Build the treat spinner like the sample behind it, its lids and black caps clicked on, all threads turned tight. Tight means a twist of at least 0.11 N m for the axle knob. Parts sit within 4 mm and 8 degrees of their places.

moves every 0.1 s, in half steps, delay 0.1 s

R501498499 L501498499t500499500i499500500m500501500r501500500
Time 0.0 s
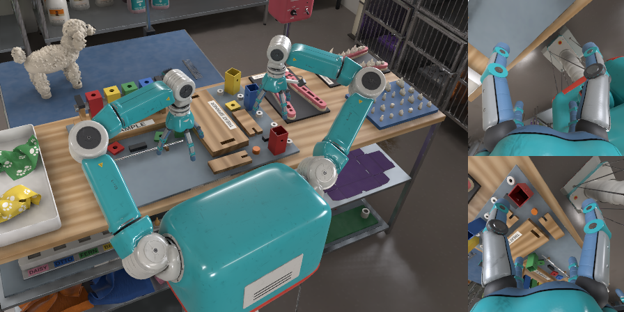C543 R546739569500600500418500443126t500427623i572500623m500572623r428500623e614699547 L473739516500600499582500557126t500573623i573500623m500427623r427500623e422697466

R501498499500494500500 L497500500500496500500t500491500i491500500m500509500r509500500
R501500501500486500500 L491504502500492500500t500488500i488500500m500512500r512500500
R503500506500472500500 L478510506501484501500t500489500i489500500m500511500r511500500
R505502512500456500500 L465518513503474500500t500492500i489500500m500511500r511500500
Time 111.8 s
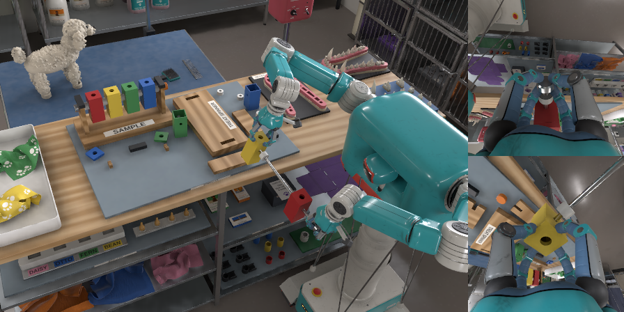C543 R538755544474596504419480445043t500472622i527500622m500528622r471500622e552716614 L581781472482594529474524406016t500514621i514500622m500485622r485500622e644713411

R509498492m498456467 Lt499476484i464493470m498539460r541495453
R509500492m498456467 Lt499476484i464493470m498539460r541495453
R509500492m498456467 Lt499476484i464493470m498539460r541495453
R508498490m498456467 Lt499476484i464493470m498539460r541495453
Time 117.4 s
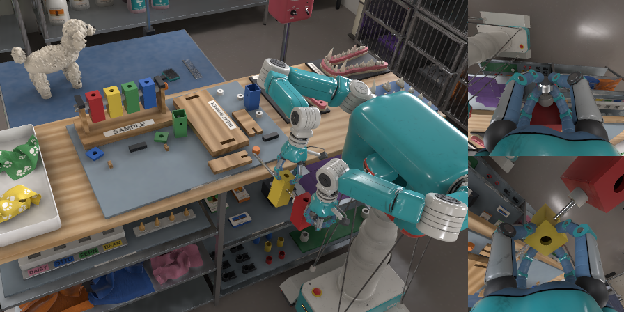C543 R559764511487598484416480449043t500472622i528500623m500528622r472500622e547721589 L580773471500600502476501403016t500514622i514500622m500485621r486500621e635704425

Rm498456467 Li463493469m499538464r541495454
Rm498456467 L501500501499500499500t500477485i464495472m499536469r540496457
Rm498456467 Lt500489494i482498491m499519489r522498486
Rm498456467 Lt500501500i500500501m500500501r500500501
Ri455500467m498456467 Lt500502500i501500500m500499500r499500500
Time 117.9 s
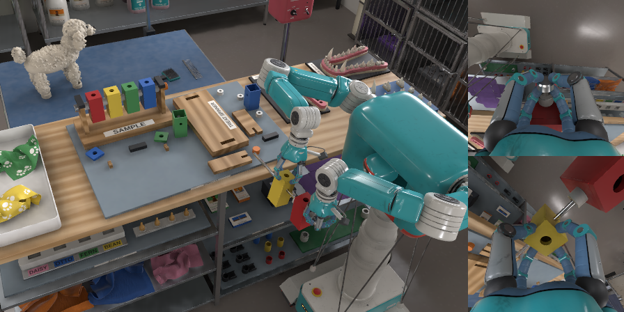C543 R559764511487598484416480449043t500472622i528500623m500528622r472500622e547721589 L580774471500600501476501403017t500515622i515500623m500485622r485500622e634704426

Rm498456467r544500466 Lt500503499i502500499m500498499r498500499
Rm498456467 L503496500t500503500i503500499m500498499r498500499
Rm498456467 Lt500510500i511500499m500491500r490500500
Rm498456467 Lt500512501i516500499m500486500r485500500
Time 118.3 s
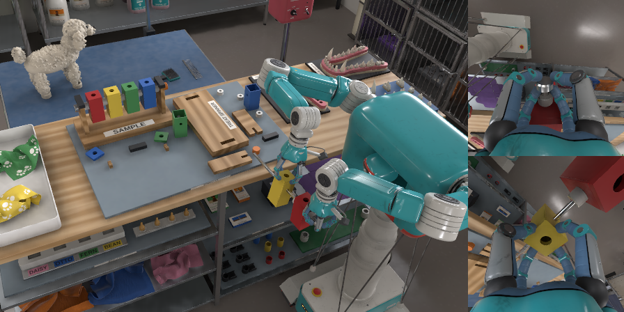C543 R559764511487598484416480449043t500472622i528500623m500528622r471500622e547721589 L580774471500600501477501403025t500519622i518500623m500481622r482500622e634704425

Rm498456467 Li512500501m500485501r488500501
Rm498456467 Lm500493501r494500501
Rm498456467 Li502500501m500499501
Rm498456467
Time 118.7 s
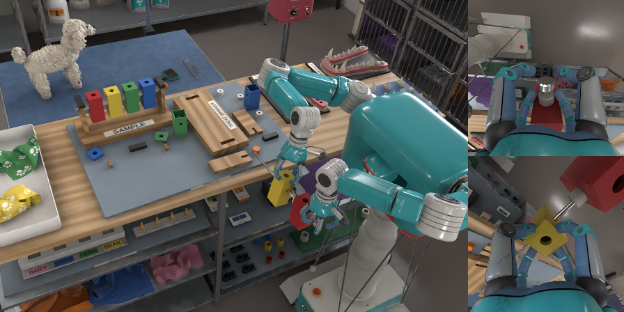C543 R559764511486598484416480449043t500472622i528500623m500528622r471500621e547721589 L580774471500600501477501403049t500530623i531500623m500467623r469500623e634704425

Rm498456467
Rm498456467
Rm498456467
Rm498456467 Lt500502500i501500500m500498500r498500500
Rm498456467 L497500511497498500500t500511500i510500500m500490500r490500500
Rm498456467 L489504521t500519500i518500500m500482500r482500500
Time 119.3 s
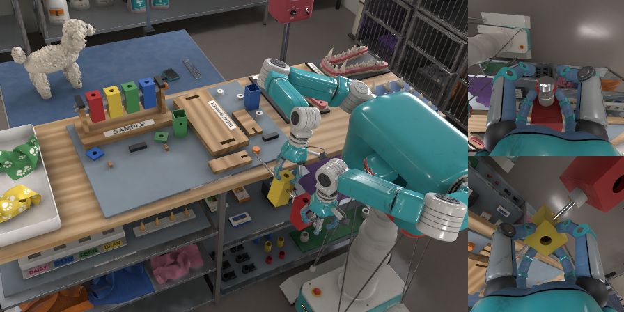C543 R559764511486598484416480449043t500472622i528500623m500528622r471500621e547721589 L580774471500600501477501403048t500531623i531500623m500469623r469500623e634704425

Rm498456467 L489504521497498500500m500484500r483500500
Rm498456467
Rm498456467
Rm498456467
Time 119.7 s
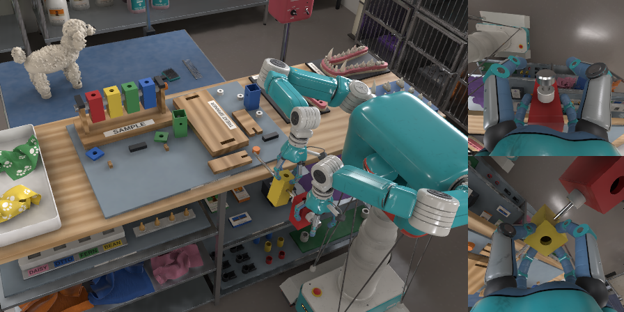C543 R559764511486598484416480449043t500472622i528500623m500528622r471500621e547721589 L578775474501600499478499402083t500549623i548500623m500452624r451500623e631705429

Rm498456467
Rm498456467 Li501500500
Rm498456467 Lm500499500
Rm498456467
Rm498456467
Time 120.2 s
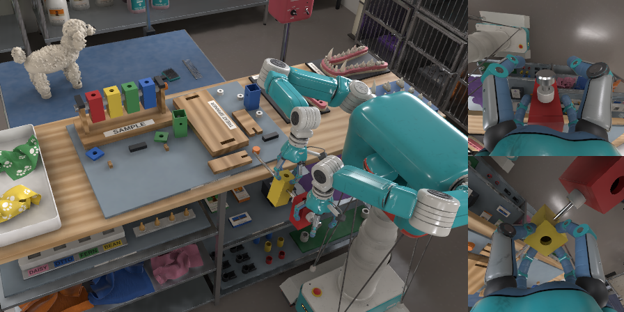C543 R559764511486598484416480449043t500472622i528500623m500528622r471500621e547721589 L578775474501600499478499402085t500549623i549500623m500451623r450500623e631704429

Rm498456467
Ri455500466m498456467 L500494506
Rm498456467 L495492513
Rm498456467 L494490517
Rm498456467 L494490517
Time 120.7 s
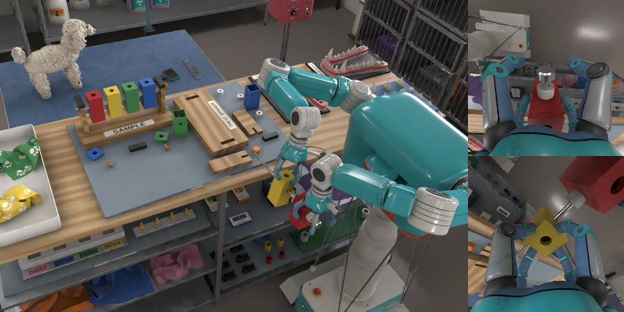C543 R559764511486598484416480449043t500472622i528500623m500528622r471500621e547721589 L577774476501600499478499402085t500549623i549500623m500451623r450500623e630704430

Rm498456467 L497492511
Rm498456467 L500494506
Rm498456467 L501496501
Rm498456467
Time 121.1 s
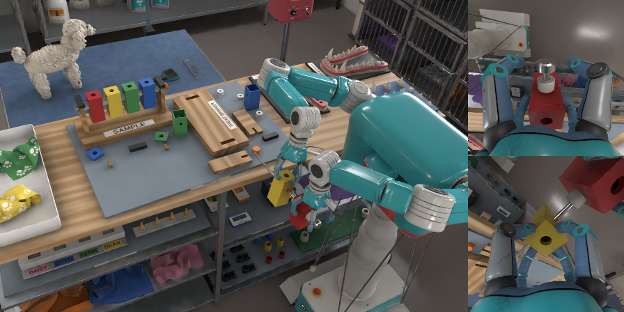C543 R559764511486598484416480449043t500472622i528500623m500528622r471500621e547721589 L576773477500600499478499402085t500549623i549500623m500451623r450500623e629704432

Rm498456467 Lt500498501i499500500m500501500r501500500
Rm498456467 L503496500501500501500t500495501i495500500m500504500r505500500
Rm498456467 L503494500503500503500t500495500
Rm498456467 Li495500500m500504500r505500500
Rm498456467 Lt500496500i495500500m500505500r505500500
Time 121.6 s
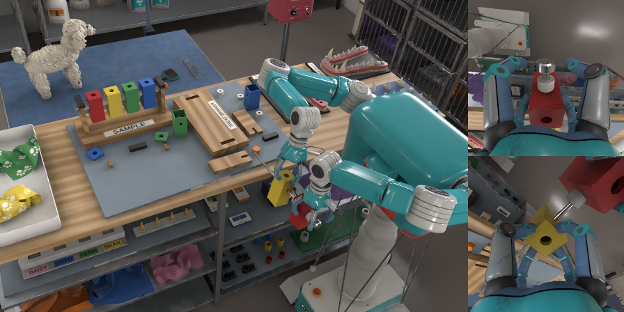C543 R559764511486598484416480449043t500472622i528500623m500528622r471500621e547721589 L576773477499600500478500402077t500544623i545500623m500454623r455500623e630704431

Rm498456467 Lt500495500i495500500m500505500r505500500
Rm498456467 Li495500500m500505500r505500500
Rm498456467 Lt500495500i495500500m500500499r500500499
Rm498456467 Lt500495500i495500500m500499500r499500500
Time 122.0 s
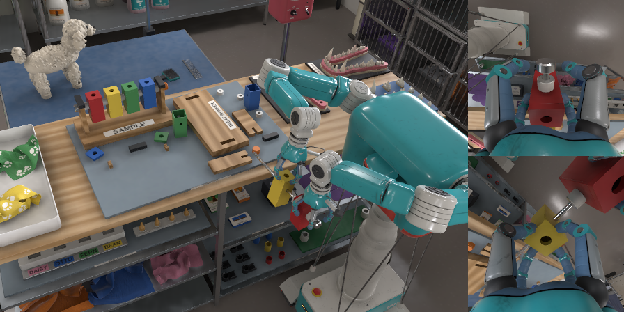C543 R559764511486598484416480449043t500472622i528500623m500528622r471500621e547721589 L576773477499600501478500402069t500539623i540500623m500457623r457500623e630704431

Rm498456467 Lt500495500i495500500
Rm498456467 Lt500495500i495500500
Rm498456467r544500467 Lt500495500i494500500
Rm498456467 Lt500495500i494500500
